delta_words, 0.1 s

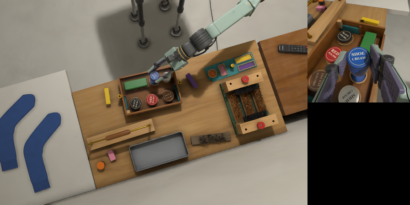R 10 1003 231, -71 56 -43, -52 0 86, 41. Base. Camera 1923, 0 99 11, 100 0 0

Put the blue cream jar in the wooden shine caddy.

R down 8 near 1 tipaway 0 close 9 B500500500
